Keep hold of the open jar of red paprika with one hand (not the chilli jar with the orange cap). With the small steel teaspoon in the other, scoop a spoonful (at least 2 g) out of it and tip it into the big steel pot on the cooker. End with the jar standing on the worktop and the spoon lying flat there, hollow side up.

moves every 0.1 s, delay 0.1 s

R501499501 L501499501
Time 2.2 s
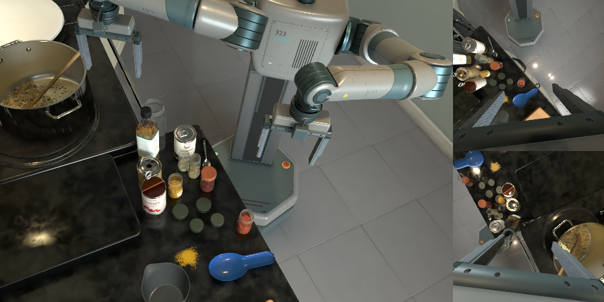C553 R444697459500600500401500510128e528642451 L564706402500600500599500490128e642651434

R501497501 L501497501
R501493501e500496499 L501493501e498496499
R501486502e500489499 L501486502e499489499
R501479502e500482499 L501479502e499482499
R502473502e500478499 L502473502e498478499
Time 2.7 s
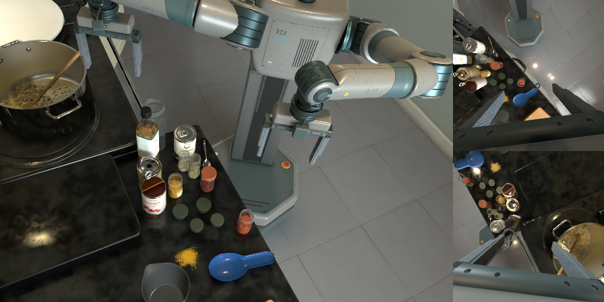C553 R444695459500600500401500510128e528640451 L564703402500600500599500490128e641649434

R502469501e500475500 L502469501e497475500
R501469501e500475500 L501469501e497475500
R501471501e499477499 L501472501e497476499
R501473501e499478498 L501474502e498477499
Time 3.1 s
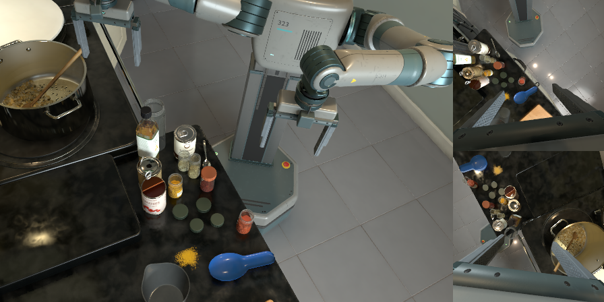C553 R444683459500600500401500510128e528628452 L564692402500600500599500490128e641638434

R501474501e500478498 L501475501e498477499
R501476501e500478498 L501476501e499478499
R501475502e500477499 L501475501e498478499
R502475502e500478499 L501475502e498478499
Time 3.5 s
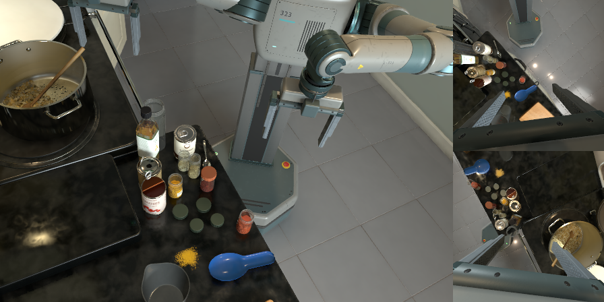C553 R444675459500600500401500510128e528622451 L564684402500600500599500490128e641631434

R502474502e500478499 L501475502e498478499
R502475501e500478498 L502475502e499478499
R501475501e500478498 L502475501e499478498
R501474501e500477498 L502474501e499477498
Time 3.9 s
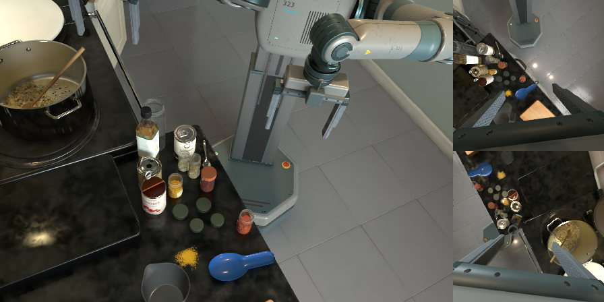C553 R444667459500600500401500510128e528613452 L564675402500600500599500490128e641622434

R501473502e500476498 L501474501e498476499
R501474502e500477498 L501475502e498477499
R501479502e500479497 L501479502e499479498
R501486501e500486497 L501486502e499486498
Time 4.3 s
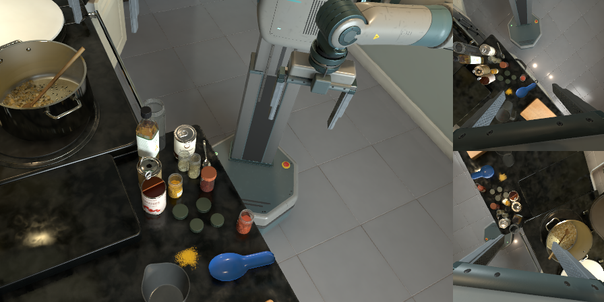C553 R444658459500600500401500510128e528604451 L564666402500600500599500490128e641613434

hold
hold
hold
hold
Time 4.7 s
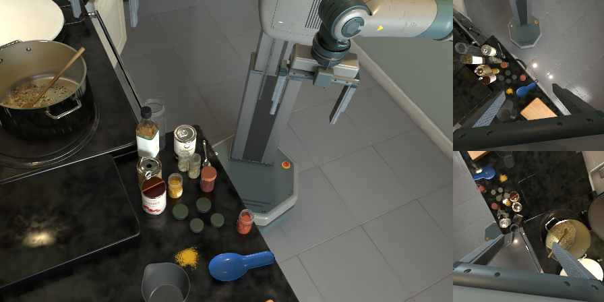C553 R444655459500600500401500510128e528600451 L564663402500600500599500490128e642609434

hold
R509510501500498498460 L502507501500496502468
R517524499499497496460 L503519500501491505500
R529541496499494493460 L504534498503486508500
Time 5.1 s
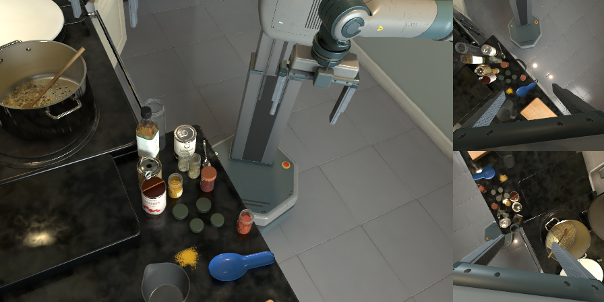C553 R445655459501600500400501510111e528600451 L563664402499600500600501491127e642609433

R537551494498493491460e514519490 L504543497504482510500
R544556495498492489460e515519491 L504548497505480512500
R547556497497491488478 L503549498506479512500
R550554500496491487500 L501548499507479512500e527537491
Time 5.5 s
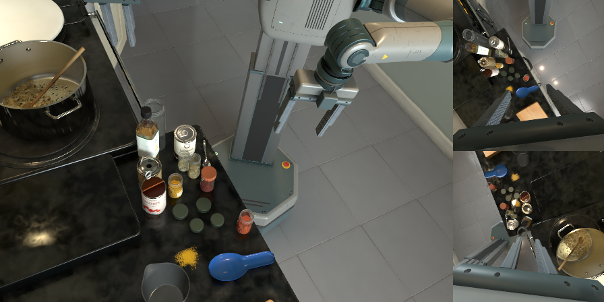C553 R456673456511599499401511501031e533606448 L564678400488599503599511512096e651618430

R551552502495491486500 L500548499507480512500e526536493
R553551503494491486500 L499548499507480512500
R554549503493491486500 L499548499508480512500
R555548504493492487500e508513496 L499547499509480511500
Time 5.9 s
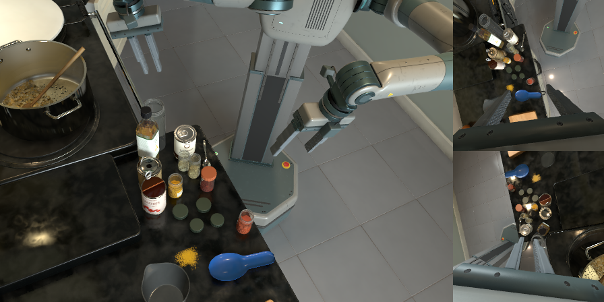C553 R475692456528596495404527489025e538612445 L564696399473596507590523538096e662631427

R555547506493492486500e501504498 L499547498509481511500
R556546508492492487500e500507497 L499547498510481511500
R556545509492492487500e499515494 L498547498510481512500
R555546510491493488500 L498546498510481512500
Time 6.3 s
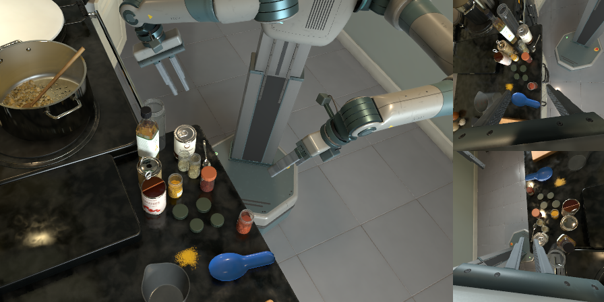C553 R497712458546588490413542475025e539617443 L564716398456589509572529564096e672649427

R554547511491494488500 L498546498510481511500
R551548512491495489500 L499546497511481511500
R548550513491496491500 L498546497512482511500e513543507
R543553514490498494500 L499546497512482512500
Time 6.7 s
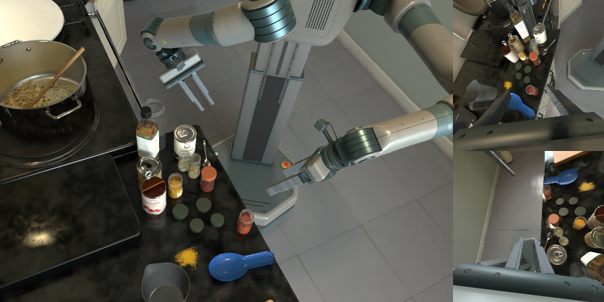C553 R514728461558580485421550464025e538627440 L563731397443582509553528580096e677661428

R538556515490499496500 L499545497512482512500
R527561515490502501500 L501545496512482512500
R516564514491505506500 L501544496512483511500
R501562513493507510500 L501541495511484511500
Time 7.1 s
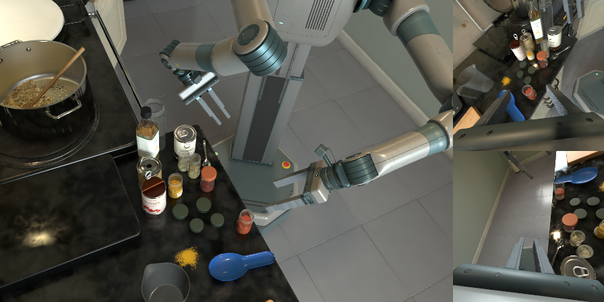C553 R529751466562575475424548457025e537655436 L563750395429570506527519594096e682682433

R489556511495508513500 L501537496511486510500
R479550508496509515500 L502533496510487509500
R474544506498510516500 L502531496509489509500
R474535504499509515500 L502526496508491508500
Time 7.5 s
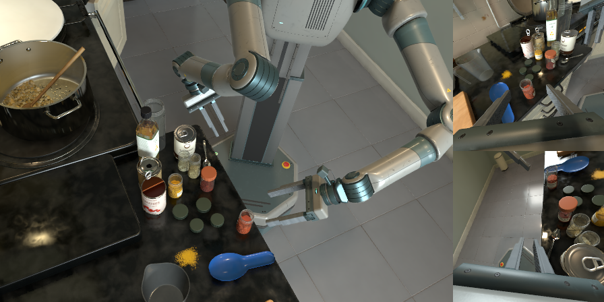C553 R527769469549580466415535461025e538669437 L564762393421561503510509599096e683694437

R478526503500507512500 L502521497506493506500
R486515502500504508500 L501512499504495504500
hold
hold
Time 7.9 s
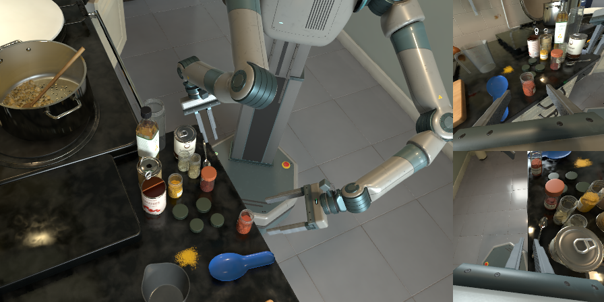C553 R519780470533586462407521469025e539678438 L564770392416555500500500600096e683705442

hold
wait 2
L500498501
R499499502 L499497502
hold
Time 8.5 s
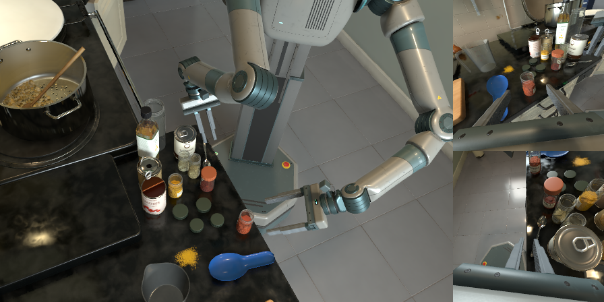C553 R518780470531587462407520469025e539678438 L564771391416554500499500600096e683705443

hold
hold
R498501500499501501496e505503502 L493504501e490501497
R497504499498502502500e508508504 L486509501
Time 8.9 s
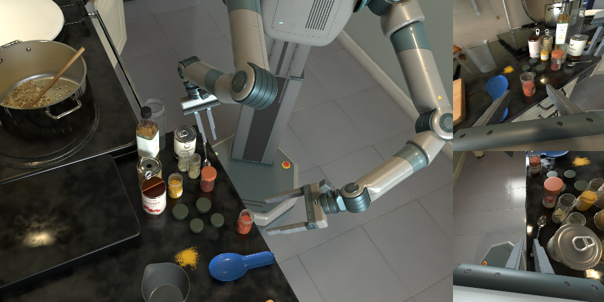C553 R518780470531587461407520470025e540678438 L564771392416554500499500600096e683705442

R495508498497503503500e512513505 L476516502
R494511499496504504500e514516505 L471522502500500499487
R494510499496504505500e513515506 L469523502
R495509500497503504500e511513506 L469521501
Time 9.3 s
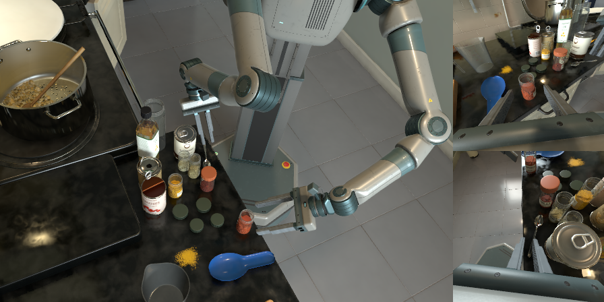C553 R517783469526587457405515472021e542682440 L556777392416554500500500600083e676708441

R495508499498501503500e509508504 L470519501
R495508500499501503500 L472517501
R496507500 L476514501
R497505501499500502500 L481512501
